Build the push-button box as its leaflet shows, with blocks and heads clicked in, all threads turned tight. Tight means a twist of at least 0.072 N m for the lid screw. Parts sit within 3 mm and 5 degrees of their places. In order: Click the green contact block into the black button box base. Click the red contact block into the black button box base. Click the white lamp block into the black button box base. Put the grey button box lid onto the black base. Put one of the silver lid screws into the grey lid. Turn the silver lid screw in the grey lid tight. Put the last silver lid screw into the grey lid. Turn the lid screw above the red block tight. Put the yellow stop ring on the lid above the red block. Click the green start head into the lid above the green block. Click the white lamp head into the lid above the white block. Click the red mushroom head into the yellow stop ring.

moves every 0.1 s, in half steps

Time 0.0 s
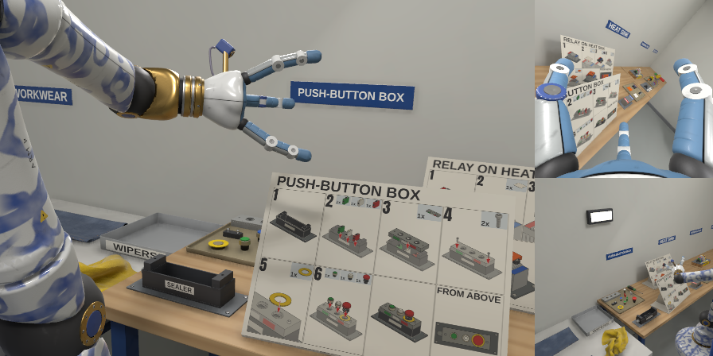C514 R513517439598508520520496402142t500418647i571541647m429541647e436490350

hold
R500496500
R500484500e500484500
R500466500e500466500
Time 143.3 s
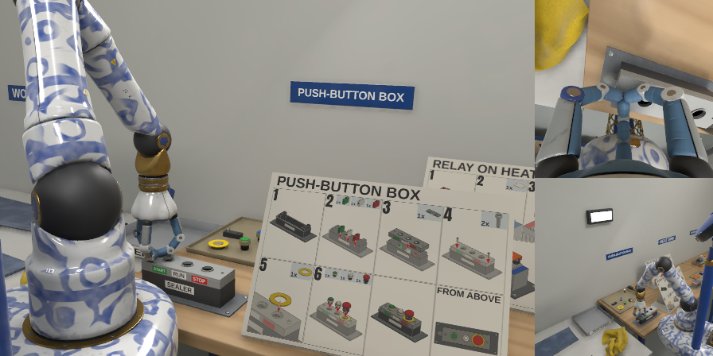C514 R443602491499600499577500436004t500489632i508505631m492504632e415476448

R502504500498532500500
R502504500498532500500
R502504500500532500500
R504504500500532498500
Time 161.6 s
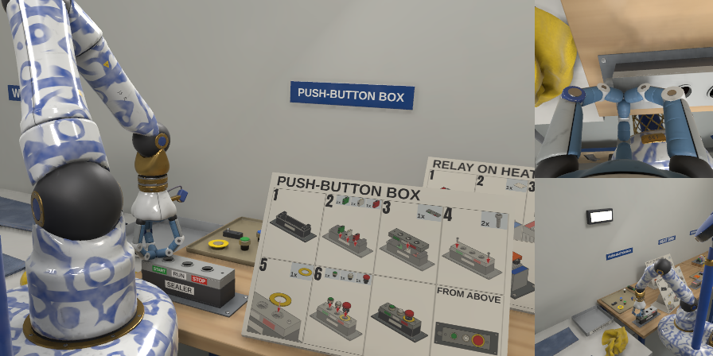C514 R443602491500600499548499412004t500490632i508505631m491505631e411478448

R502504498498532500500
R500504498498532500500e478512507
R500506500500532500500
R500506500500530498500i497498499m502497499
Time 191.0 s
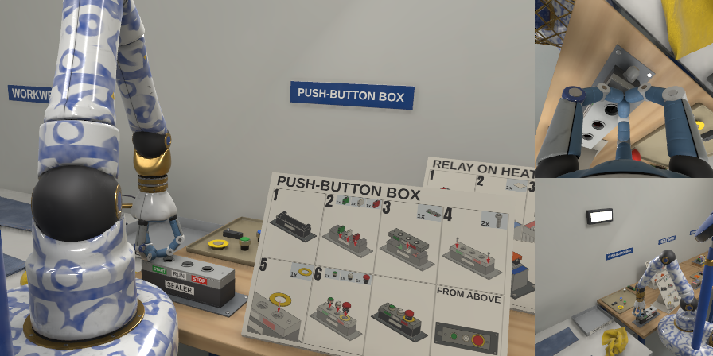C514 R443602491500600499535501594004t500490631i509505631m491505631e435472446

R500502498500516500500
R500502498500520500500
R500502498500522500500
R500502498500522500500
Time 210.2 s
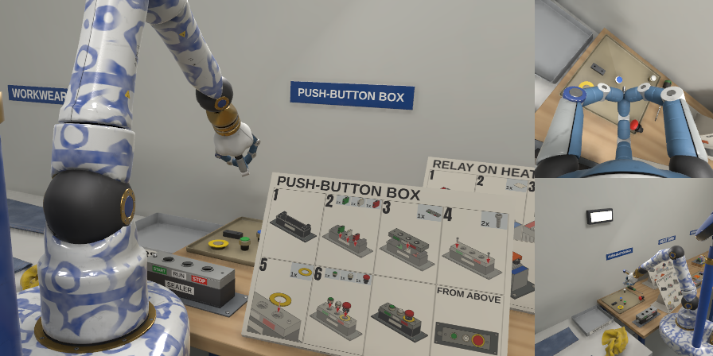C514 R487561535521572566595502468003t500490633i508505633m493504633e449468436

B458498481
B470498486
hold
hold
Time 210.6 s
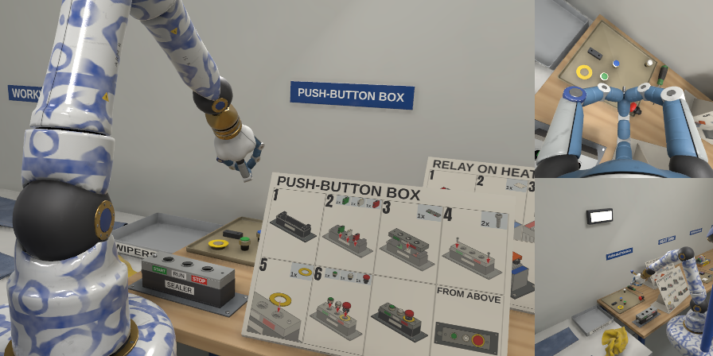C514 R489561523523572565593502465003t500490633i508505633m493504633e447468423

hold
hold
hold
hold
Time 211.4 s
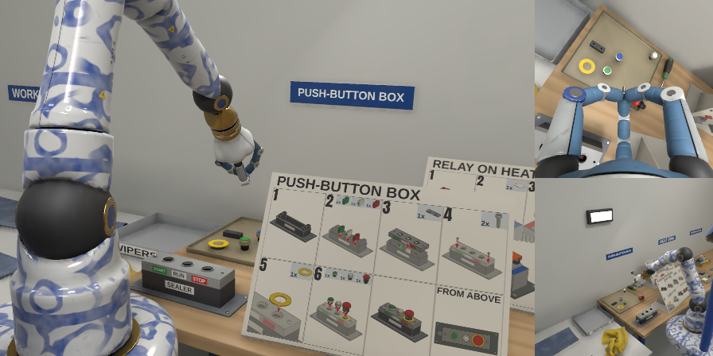C514 R488564519522577559592504461003t500490633i508505633m493504633e444468423

R490528435475516513500
R491532429472518516500
R489534427472518518500
R489534429472518518500t500511491i488492490
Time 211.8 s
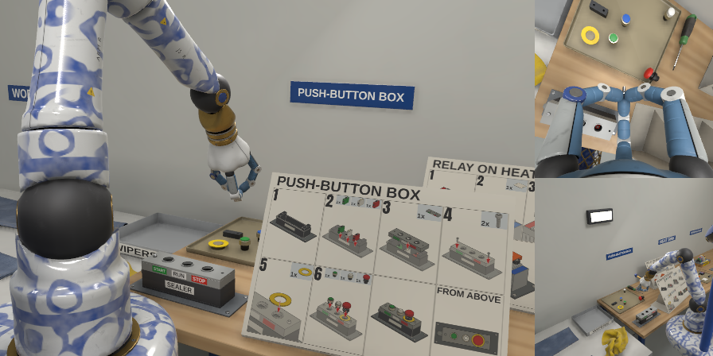C514 R485570504518589542586506449003t500490633i508505633m493504633e438468422

R489532429470518516500
R487532431470518516500
R487534431472518518500
R489534429472518518500
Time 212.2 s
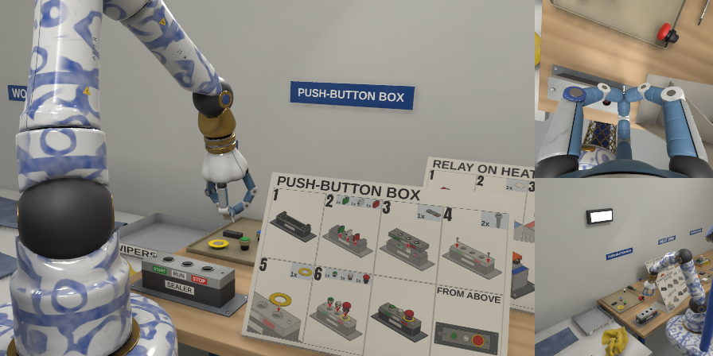C514 R482578488511597521578505438003t500490633i509505633m493504633e436468423

R489534429470518518500
R489540431472516518500
R490548437474514515500
R493554459483510510500
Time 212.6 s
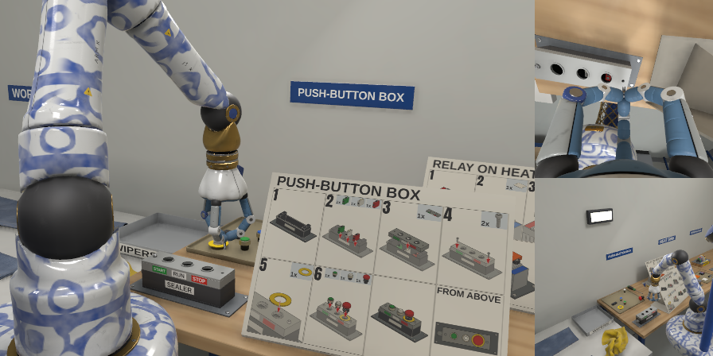C514 R480587474501600502571500429003t500490633i509505633m493504633e436470429

R495550480491504505500
R499532494
hold
hold
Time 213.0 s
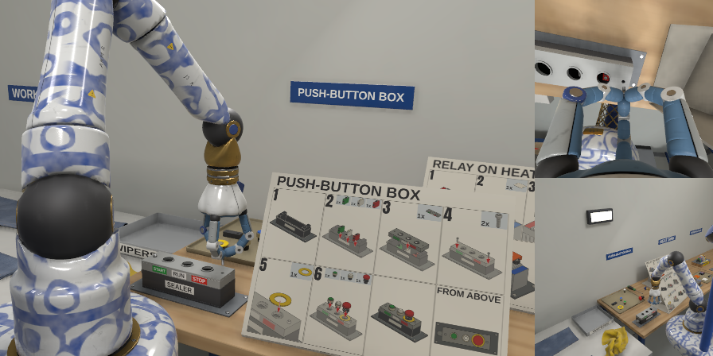C514 R480592473500600499570500428003t500490633i509505633m493504633e436473434

hold
hold
hold
R500498502
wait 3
R500502500
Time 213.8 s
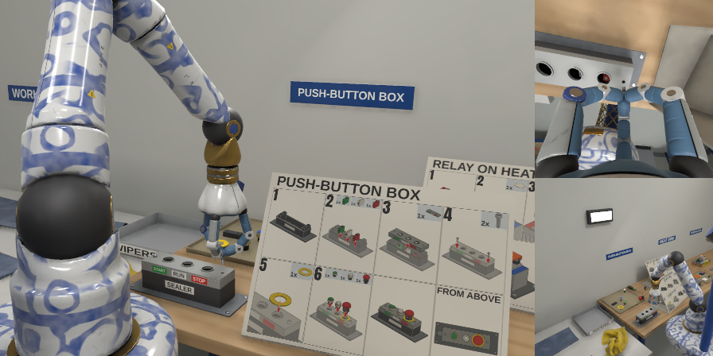C514 R480592473500600500570500428003t500490633i509505633m493504633e436473434

R500506500
R500510500
R500510500502502500500
R500510500
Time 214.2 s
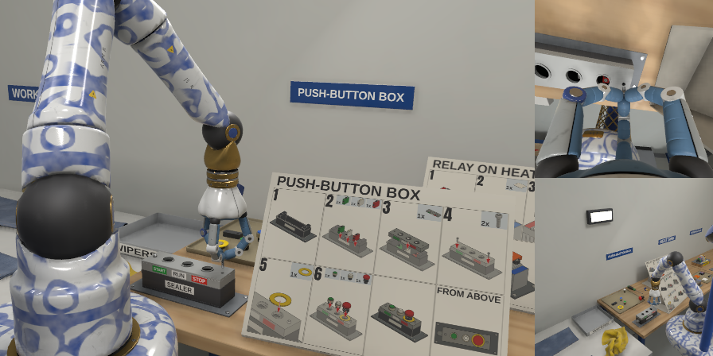C514 R480594473500600500569500428003t500490633i509505633m493504633e436474435

R498510500
R498510500
R500510500
R500510500
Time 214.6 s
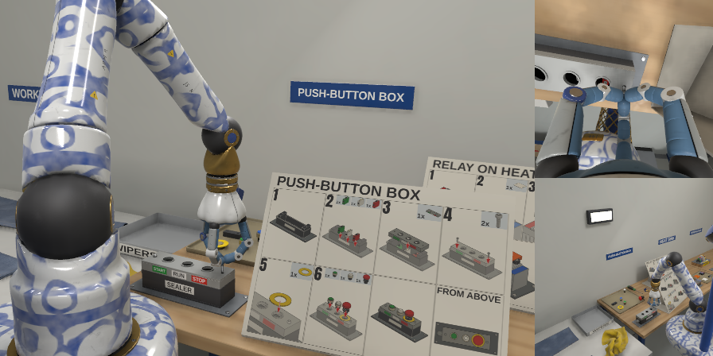C514 R479596473500600500569500428003t500490633i509505633m493504633e437475437

R500510500
R500510500
R500508500
R500500500
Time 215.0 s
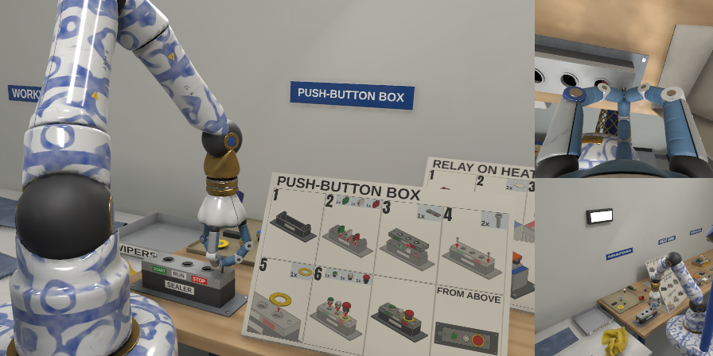C514 R480597473500600500569500428003t500490632i509505633m493504633e437475438

hold
hold
hold
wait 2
R500500500500498500500
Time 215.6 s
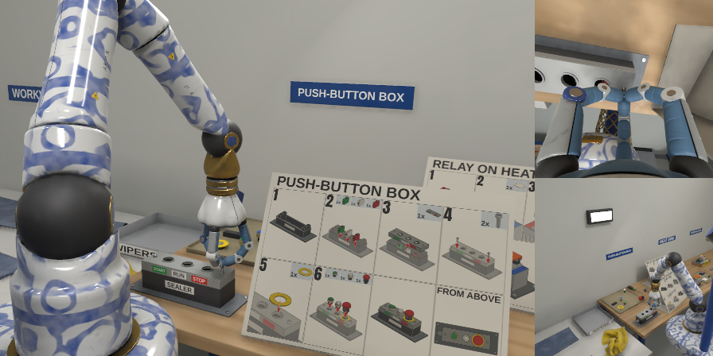C514 R480597473500600500569500428003t500490633i509505633m493504633e437475438

R500500502500490500500
R499500504500484500500
R496500502500480500500
R496502501500478500500
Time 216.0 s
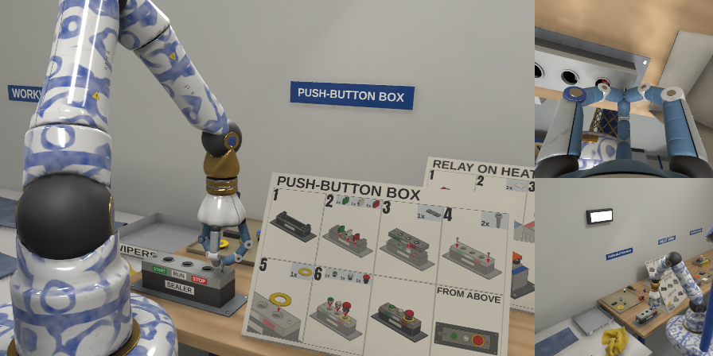C514 R479597474500600500576500435003t500490633i509505633m493504633e438475437

R498502498500478500500i489491491m514493488
R500500498500478500500
R499500496500478500500
R501500496500478500500
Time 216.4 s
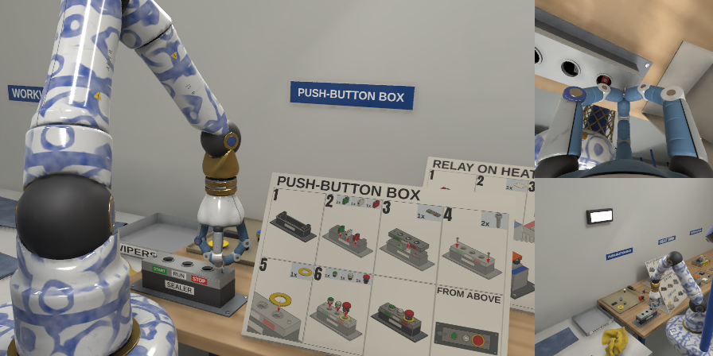C514 R479598473500600500586500448003t500490633i509504633m493504633e439474436

R504502498500478500500
R504500499500478500500
R504500501500478500500
R502500502500480500500
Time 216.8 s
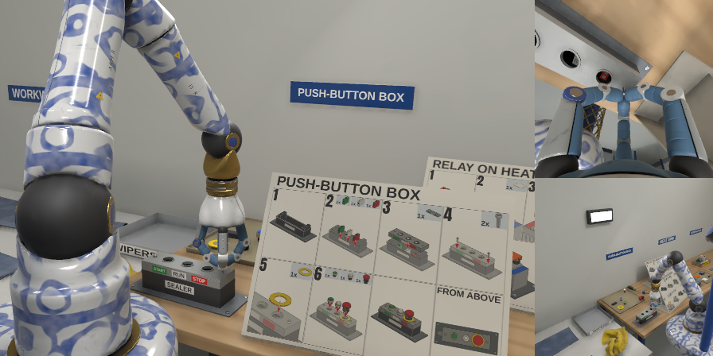C514 R480598473500600500593500463003t500491633i509504633m493504633e440474436

R502502504500480500500i487493490
R501500504500478500500
R499500504500478500500
R498502502500478500500
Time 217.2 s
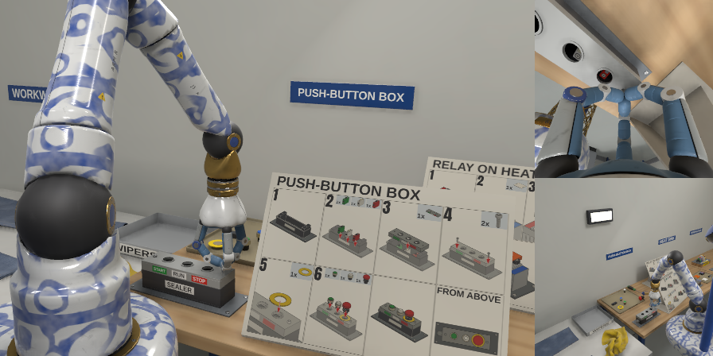C514 R480598474500600500597500478003t500491632i510505634m493505632e442474436

R496502502500478500500i486492488m513492489
R496502501500478500500
R496502499500480500500
R498500498500480500500t500508495i487494490m511492491
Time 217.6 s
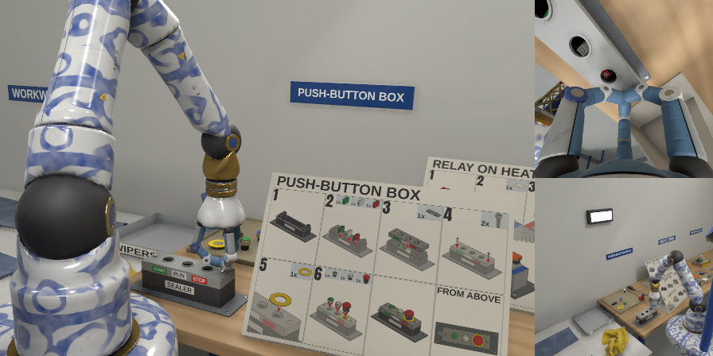C514 R479599474500600500600500493000t500493630i507502631m496504631e443474436

R500500498500478500500
R500500500500504500500
hold
hold
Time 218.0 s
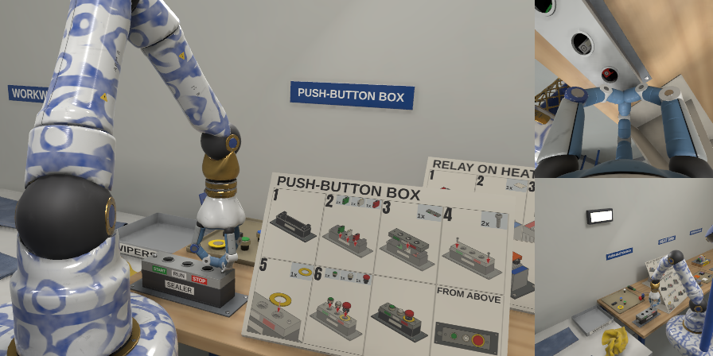C514 R479599474500600500600500495000t500493631i507502632m496504631e443474436

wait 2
Rt500507495i488494491m510493491
Rt500503497i493497494m505496494
Rt500495500i502502499m496502499
Rt500491502i508505501m490505502
Rt500491502m491505502
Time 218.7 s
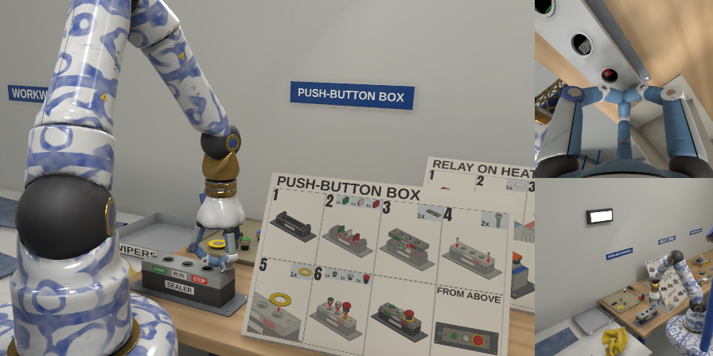C514 R479599474500600500600500495005t500489631i509504631m492505631e443474436

hold
Ri502502501
R502502498t500500501i500501500m499500500
R503504496t500501500
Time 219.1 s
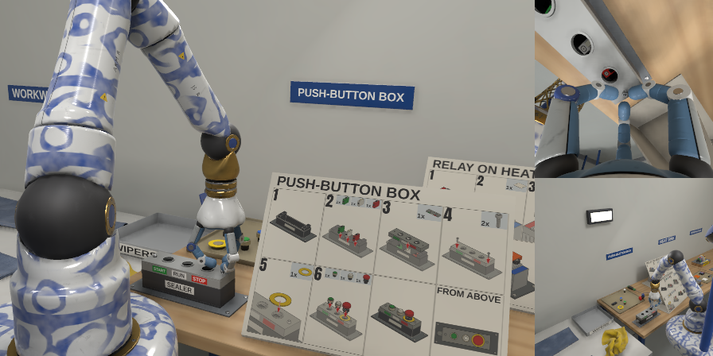C514 R479599474500600500600500495017t500483632i514508633m486509633e443474436

Rt500501500
Rt500501500i499500500m501499500
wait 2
R502502500500496500500
R502502500500486500500
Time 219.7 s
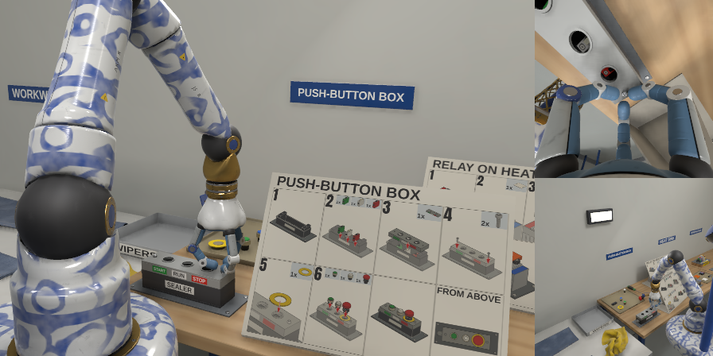C514 R480599473500600500600500496015t500484633i513508633m487508633e443474436

R502504500500452500500
R500504500500416500500
R500504500500398500500
R500504500500394500500
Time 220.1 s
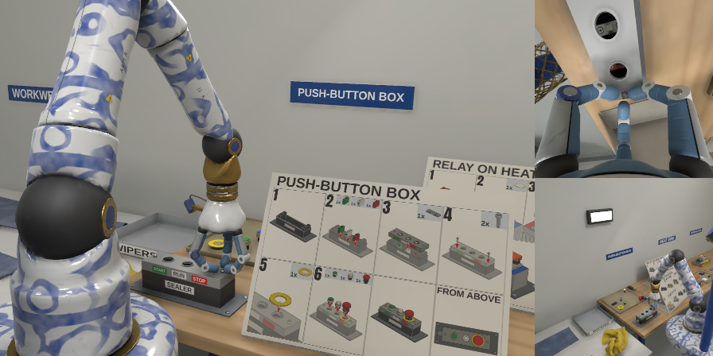C514 R480600473500600500589500546015t500484633i513508633m487508633e447474435

R502504500500394500500
R502502500500392498500
R502500500500394498500
R500500500498394500500
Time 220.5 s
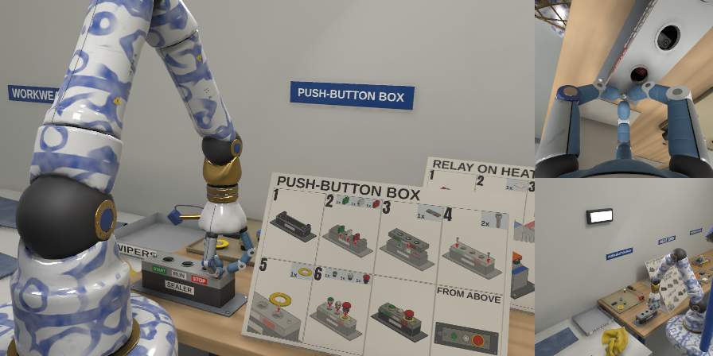C514 R480601473501600501532499595015t500484633i513508633m487508633e453473432

R500500500498394500500
R500500500500392500500
R500500500500392500500
R500500500500394498500
